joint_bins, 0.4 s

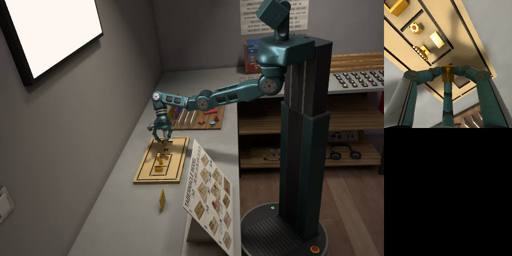R joints 46 65 34 34 -115 60, 519 -368 94, 8 -8 -99, -13 -99 7, 26, tips 0 -22 152, 19 11 152, -18 10 152. Torso joints 605. Base. Camera 902 1112 992, -31 -82 -48, -91 41 -11

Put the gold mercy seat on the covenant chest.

103 100 193 153 153 251 20 128 128 128 128 128 128 128 128 128 128 128 128 128
